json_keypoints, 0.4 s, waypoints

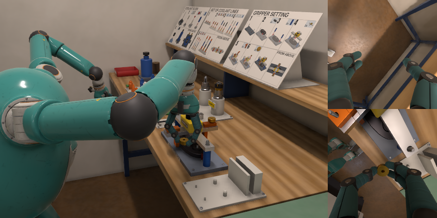R 474 -248 1018, 1 0 -100, 82 -57 1, 17, tips 0 -18 144, 12 14 146, -12 17 146. L 325 532 856, 18 30 -94, 74 58 33, 94, tips 0 56 146, 12 -54 147, -12 -55 147. Base. Camera 178 -997 1417, 28 89 -35, 95 -30 -1
{"right": {"points": [472.9, -247.5, 1137.8, 458.9, -237.2, 1017.7, 489.3, -258.4, 1018.0], "thumb": [0.0, -18.4, 144.3], "index": [11.5, 14.4, 145.8], "middle": [-11.5, 17.1, 146.2]}, "left": {"points": [302.9, 496.7, 968.8, 366.8, 565.7, 875.0, 282.4, 499.2, 837.6], "thumb": [0.0, 56.3, 145.6], "index": [11.5, -54.4, 146.7], "middle": [-11.5, -54.7, 146.6]}, "base": [0.0, 0.0, 0.000]}

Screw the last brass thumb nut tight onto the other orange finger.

{"right": {"points": [472.0, -187.1, 1154.8, 461.8, -188.8, 1034.8, 484.1, -184.5, 1034.9], "thumb": [0.0, 3.7, 134.2], "index": [11.5, -2.8, 138.8], "middle": [-11.5, -1.8, 139.0]}, "left": {"points": [302.8, 497.0, 968.6, 366.9, 565.9, 874.7, 281.9, 499.3, 837.4], "thumb": [0.0, 56.6, 145.5], "index": [11.5, -54.2, 146.6], "middle": [-11.5, -55.4, 146.5]}, "base": [-0.2, -0.1, 0.000]}
